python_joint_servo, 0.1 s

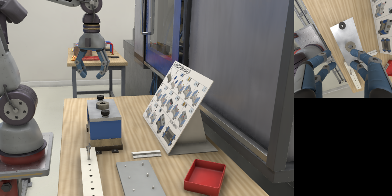R joints -1 -20 124 0 76 22, 577 3 1109, 0 0 -100, 93 -37 0, 48, tips 18 -37 147, 18 27 147, -18 27 147, -18 -27 147. Torso joints 322. Base. Camera 504 -1166 1353, 23 93 -28, 97 -23 2
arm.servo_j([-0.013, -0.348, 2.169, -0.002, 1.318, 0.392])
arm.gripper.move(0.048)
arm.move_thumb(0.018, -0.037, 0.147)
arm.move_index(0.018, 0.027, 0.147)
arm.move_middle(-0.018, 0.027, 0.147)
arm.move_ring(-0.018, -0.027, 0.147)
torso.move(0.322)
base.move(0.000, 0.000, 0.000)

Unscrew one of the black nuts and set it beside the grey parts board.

arm.servo_j([0.037, -0.339, 2.171, -0.002, 1.309, 0.667])
arm.gripper.move(0.035)
arm.move_thumb(0.018, -0.027, 0.147)
arm.move_index(0.018, 0.022, 0.147)
arm.move_middle(-0.018, 0.022, 0.147)
arm.move_ring(-0.018, -0.022, 0.147)
